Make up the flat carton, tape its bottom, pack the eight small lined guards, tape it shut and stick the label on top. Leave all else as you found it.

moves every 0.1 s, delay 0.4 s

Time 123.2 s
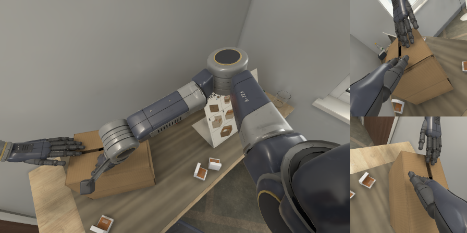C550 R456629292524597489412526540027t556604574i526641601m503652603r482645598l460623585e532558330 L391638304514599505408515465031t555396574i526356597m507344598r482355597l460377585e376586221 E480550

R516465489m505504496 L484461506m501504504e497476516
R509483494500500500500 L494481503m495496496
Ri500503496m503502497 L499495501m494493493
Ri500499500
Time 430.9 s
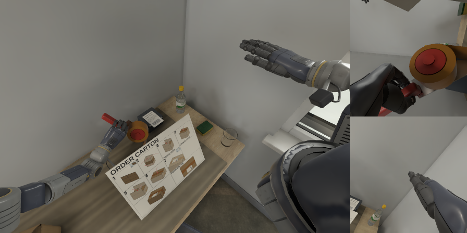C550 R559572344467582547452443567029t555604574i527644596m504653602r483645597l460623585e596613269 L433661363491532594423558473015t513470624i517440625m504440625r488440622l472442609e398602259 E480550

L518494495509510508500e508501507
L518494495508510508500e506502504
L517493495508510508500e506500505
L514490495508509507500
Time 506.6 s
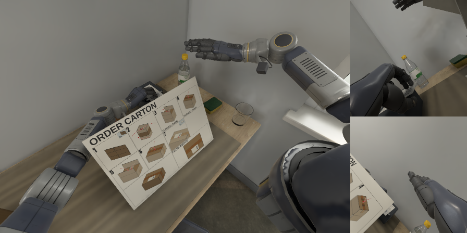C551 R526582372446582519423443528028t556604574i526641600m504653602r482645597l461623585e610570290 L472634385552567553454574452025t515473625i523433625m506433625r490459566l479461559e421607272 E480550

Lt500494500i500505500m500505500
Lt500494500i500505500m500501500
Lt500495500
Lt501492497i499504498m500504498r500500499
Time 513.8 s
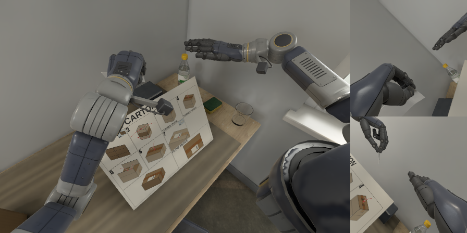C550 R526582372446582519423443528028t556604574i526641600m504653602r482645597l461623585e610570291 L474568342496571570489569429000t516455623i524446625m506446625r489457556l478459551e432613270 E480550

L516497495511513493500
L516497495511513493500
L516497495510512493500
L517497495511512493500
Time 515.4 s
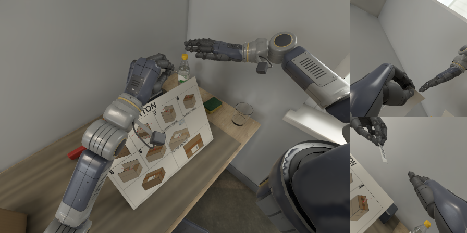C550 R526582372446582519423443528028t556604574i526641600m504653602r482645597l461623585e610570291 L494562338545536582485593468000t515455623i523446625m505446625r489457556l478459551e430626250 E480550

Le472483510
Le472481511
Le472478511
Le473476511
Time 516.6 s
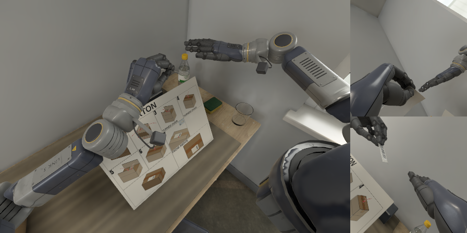C550 R526582372446582519423443528028t556604574i526641600m504653602r482645597l461623585e610570291 L494562338545535582485594468000t515455623i524447625m506446625r489457556l478459551e401603261 E480550

hold
B499502503
B498506510
B496511521
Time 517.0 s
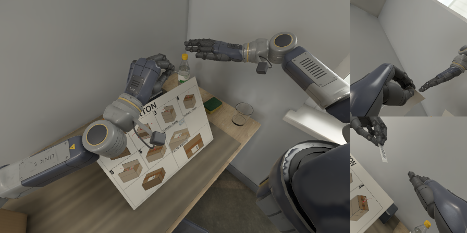C550 R526582372446582519423443528028t556604574i526641600m504653602r482645597l461623585e610570291 L494563338545535582485593468000t515455623i524447625m506446625r489457556l478459551e394589265 E480550

B493517531
B490522541
B488527550
B487531557
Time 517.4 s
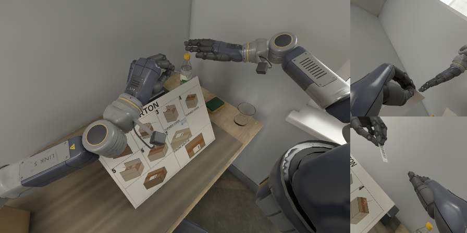C551 R526583372446582519423442528028t556604574i526641600m504653602r482645597l461623585e610570290 L494563338545536582485593468000t515455623i524447625m506446625r489457556l478459551e394589266 E480550

B485535564
B483537570
B481539574
B481541577
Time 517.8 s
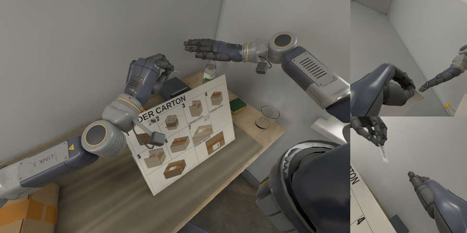C551 R526582371446582519423443528028t556604574i526641600m504653602r482645597l461623585e613570289 L494563338545536582485593468000t515455623i524447625m506446625r489457556l478459551e396590268 E480550

B481542579
B480542580
B480541578
Lt503463477 B482540575
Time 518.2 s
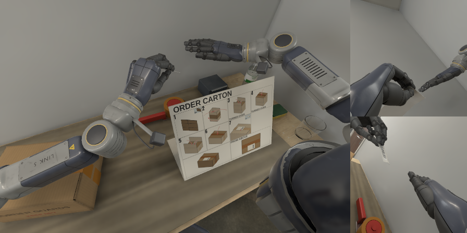C551 R526583371446582519423443528028t556604574i526641600m504653602r482645597l461623585e614570288 L494563338545536582485593468000t515455623i524447625m506446625r489457556l478459551e398589269 E480550

R501499498 B483538571
B484535566
B486531560
B488528552
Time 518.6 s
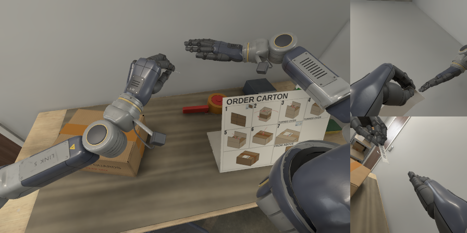C551 R526582372446582519423443528028t556604574i526641600m504653602r482645597l461623585e614570289 L495563338545535582485593468000t515455623i524447625m506446625r489457556l478459551e398589270 E480550

B490524543
B492518534
B495513524
B497507514
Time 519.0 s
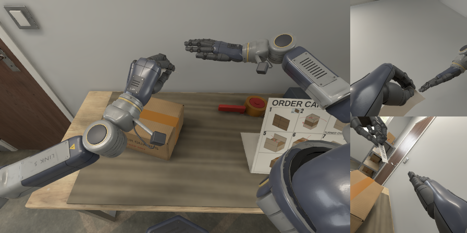C550 R526582372446582519423443528028t556604574i526641600m504653602r482645597l461623585e611570291 L495562338545535582485594468000t515455623i524447625m506446625r489457556l478459551e395589266 E480550

hold
hold
hold
hold
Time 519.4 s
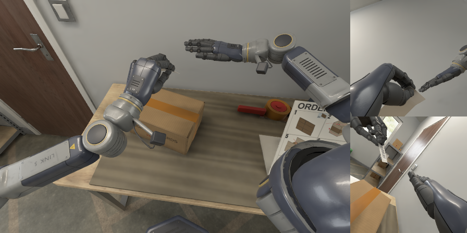C550 R526582372446582519423443528028t556604574i526641600m504653602r482645597l461623585e611570291 L495562338545535582485594468000t515455623i524447625m506446625r489457556l478459551e396590267 E480550

L498499497
hold
hold
hold
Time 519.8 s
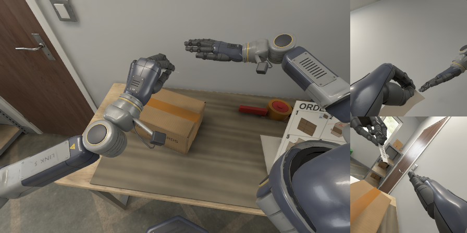C551 R526583372446582519423443528028t556604574i526641600m504653602r482645597l461623585e610570291 L494563338545536582485593468000t515455623i524447625m506446625r489457556l478459551e394590265 E480550

R495503500501494495500 L499517499
R489506501501489490500 L497535498
R485507502501487488500 L495542498e508541472
R486507501501487488500 L496542498e509537470
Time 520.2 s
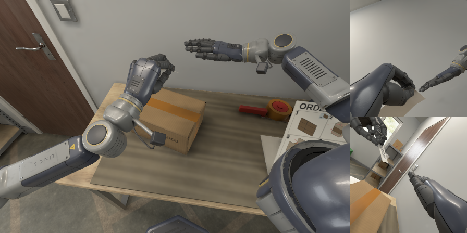C550 R526582372446582519423443528028t556604574i526641600m504653602r482645597l461623585e610570291 L495563338545535582485593468000t515455623i524447625m506446625r489457556l478459551e395590265 E480550

R488507501501487489500 L497542498
R488507501501487489500 L498542497
R488508501501487488500 L498541498e522535463
R487508501501487488500 L497538498500501501500
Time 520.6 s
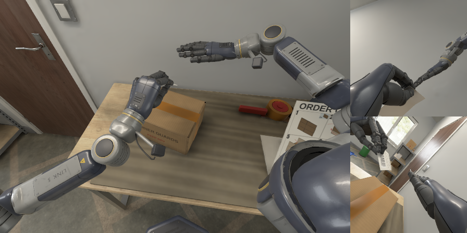C550 R523585373454588513414452516028t556604574i526641600m504653602r482645597l461623585e606566298 L494575338545535582485593468000t515455623i524447625m506446625r489457556l478459551e397602257 E480550

R487507502501487489500e475485522 L498524498
R487507501501487489500 L499509499
R487508501501487488500
R487508501501487488500
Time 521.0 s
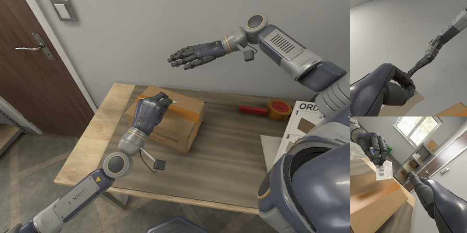C550 R518589373468594507405468498028t556604574i526641600m504653602r482645597l461623585e598561309 L493593337545535582486594468000t515455623i524447625m506446625r489457556l478459551e405619241 E480550

R487507501501487488500
R487508500501487488500
R486508500501487489500
R488507500501488490500
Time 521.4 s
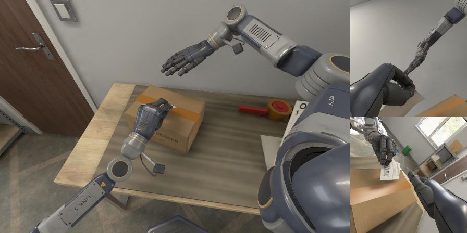C550 R513594374486599503404487475028t556604574i526641600m504653602r482645597l461623585e586555318 L493600337546536581484593468000t515455623i524447625m506446625r489457556l478459551e408622237 E480550

R492504500501492493500
hold
hold
hold
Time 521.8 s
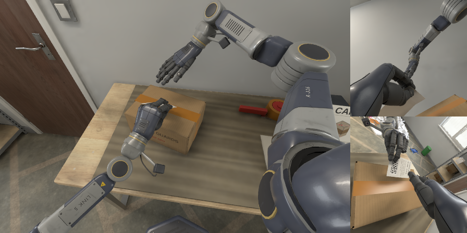C550 R508597375502600502410503456028t556604574i526641600m504653602r482645597l461623585e572552325 L493600337546536582484593468000t515455623i524447625m506446625r489457556l478459551e408622237 E480550

hold
hold
hold
R500499498
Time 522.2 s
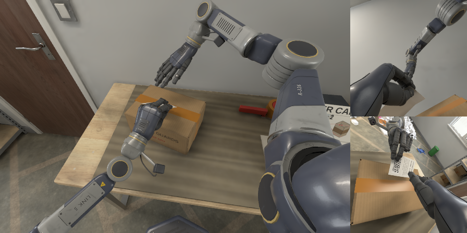C550 R507598376506600503412507452028t556604574i526641600m504653602r482645597l461623585e567551327 L493600337546536582484593468000t515455623i524447625m506446625r489457556l478459551e408622237 E480550

L500499499
Lt503464478
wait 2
R496507487e508500497 L501509502
R493515475e517503495 L503518505e501499504
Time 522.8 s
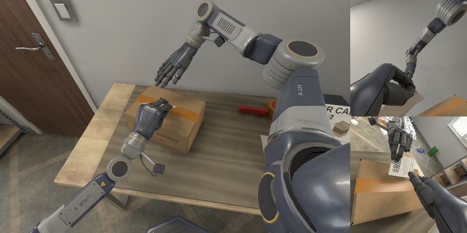C550 R507598375506600503412507452028t556604574i526641600m504653602r482645597l461623585e567551326 L493600337546536582484593468000t515455623i524447625m506446625r489457556l478459551e408622237 E480550

R492517474e516506495 L503520502500500500500e499498504
R493515479 L501518498e495495504
R493515482 L498515496
R493515484 L496514495
R495515485 L497512494
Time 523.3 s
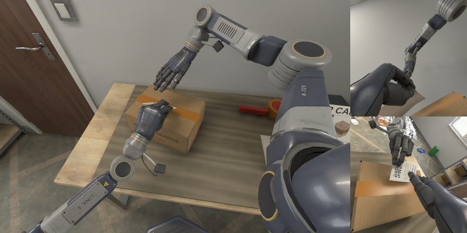C551 R506602370506600503412507452028t556604574i526641600m504653602r482645597l461623585e571552325 L493604339546536582484593468000t515455623i524447625m506446625r489457556l478459551e408622238 E480550

R496515485 L498511494
R497516487 L498508495
R498517490 L499504497
R500517494e503507498 Li494524486
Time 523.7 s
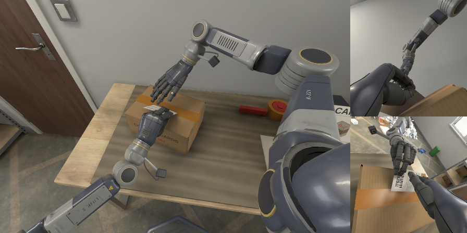C550 R502609363506600503412507452028t556604574i526641600m504653602r482645597l461623585e575555324 L493611338546536582485593468000t515455623i524447625m506446625r489457556l478459551e405620238 E480550

R502515497e501505500
R504514499
R504513500i501502497
R505513501i501501498
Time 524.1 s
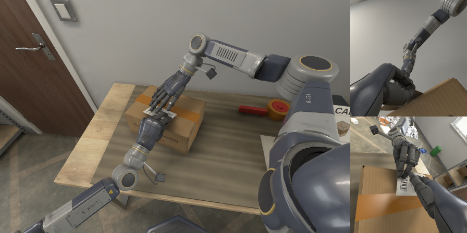C550 R501616358506600503412507453028t556604574i526641600m504653602r482645597l461623585e578559323 L492615337545536582485593468000t515455623i524447625m506446625r489457556l478459551e404619238 E480550

R505515502i501501499
R505517502m501498503
R506519502i502498502m500497504
R505516501m500493509r500498502
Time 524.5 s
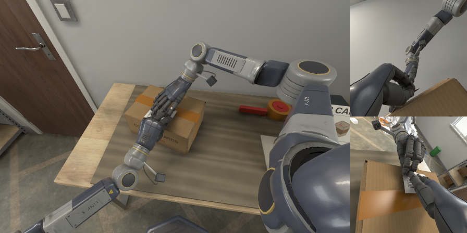C550 R502622358505600503412505453030t556604574i526644596m504654600r482645597l461623585e579561322 L492615336545536581484593468000t515456623i523447625m506447624r489457556l478459551e404619238 E480550

Ri501494507r500496505
Rt499500501i501493508m500491512r500495506
Ri501493508m500490513
Ri502493508m500489514r500494507 Lt501471485i496519491m499515491
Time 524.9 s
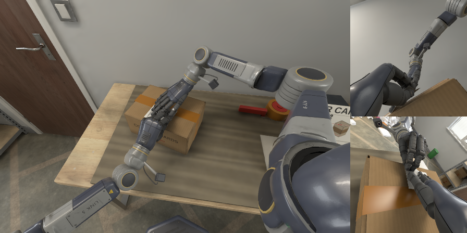C550 R503625359500600501412500453036t556604574i527650588m505660593r482648593l461623585e579566322 L492615337546536581485593467000t515456624i523447625m506448624r489457556l478459551e404619239 E480550

Rt501499501i502493508m500491512r500494507 L499497499t500490496i499507497m500505497
Ri502493507m500489513r500494507 L499496499t500501500i500499500m500499500
Ri502494506m500488515r500493508 L499496499t499501500i500498500m500497500
Rt500499501m499487515 L500496498t499498499i499500500m500498501
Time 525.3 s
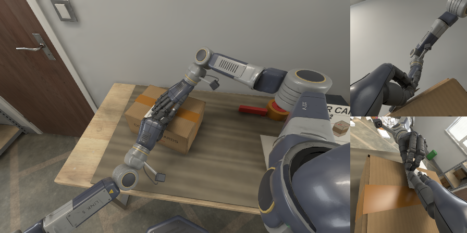C550 R503625359499600500412499453035t556604574i527649589m505660594r482648593l461623585e580567322 L492615337546536581485593467000t515456624i523447625m506448624r489457556l478459551e404619239 E480550

Ri500495505m499485516r500492509 L502497497t500497499i500499500m500498501
Rt500499501i500494506m499485517 L505498495t500503498i500494500m500493500r500501501l500501501
Rt499499501i500493507m499485517r500491510 L508499493t501504498i501495500m500494500r500500503l501502503
Rt499500501m499481519r500491510 L510500492t502503498i500496500m500495500r500502506l501502505
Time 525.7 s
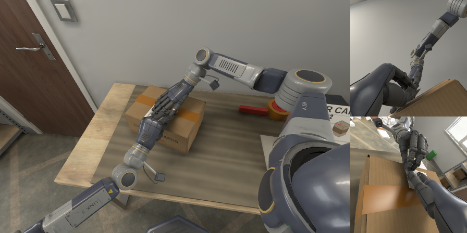C550 R503625359498600500412499453034t556604574i528647592m505659594r483647594l461623585e580567322 L492614337545536582484593468000t516461625i523445625m506447624r489457556l478459551e404619238 E480550

Ri499493508r500490510 L511500491t504500498m500498501r500501503
Ri499493508m499481519 L513501490t506498499i500499500r501503504
Rt500501499i499493508m498482518r499491510 L514501489t509496499r500501505l500500502
Ri498493508m498482518r499491509 L515502488t512496500
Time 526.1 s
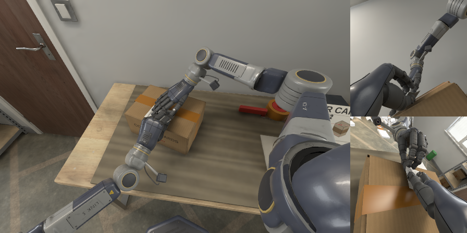C550 R503625359498600500412498452034t556603574i528645592m505659595r483647595l461623585e580567322 L494613336545536582485593468013t512469625i523441625m506441624r490458557l478460552e405620237 E480550

Ri497493508m497481518 L516502488t514495500r500500502l500500502
Rt501500500i497493508m497481518 L517502488t516494500r500500501
Ri496493509m496480518r497492508 L515502490t518493499l501500502
Rt501499500i496493509m496480518 Lt520491499
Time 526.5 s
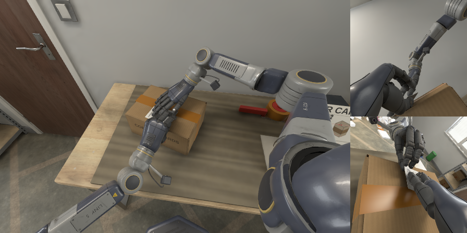C550 R503625358497600501413498451032t555604575i529644594m506657597r484645597l461623585e581567322 L497613334544535582485594468017t507471623i523439625m506439625r490460563l479461556e408622237 E480550

Ri495493509m495480519 L510502493t522491499
Rt499500500i496493507m496480519r497494506 Lt499499500
Ri497494506m497479519 Lt491503501
Rm497478519r498495505
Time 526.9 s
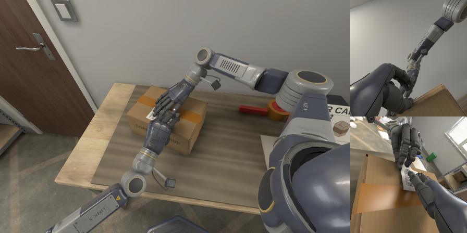C550 R503625358496600500413497450030t557604574i529643596m506655599r484643599l461623585e581567322 L499613332544535583485594468017t506472624i523439625m506439625r490460566l479461559e410624235 E480550

Ri497494507m497478520 L499502502t495502501
Rr498496504 L499503503
Ri497494506 L499503504
Ri497492508m497477520
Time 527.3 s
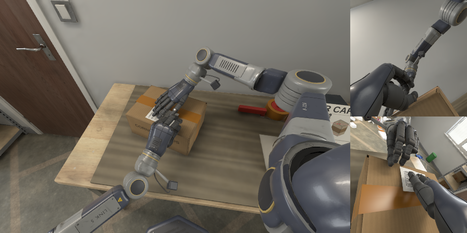C550 R503625359496600500413497450030t556604574i527643597m504655600r482643599l461623585e580567323 L501613331545536582484593468011t520465624i523439625m506439625r490460566l479461559e411625236 E480550

Ri497492507r498497503 Lt499502500
Ri497494506
Rm497476520
R502506502r498498502e495484504 L497496497t499503500
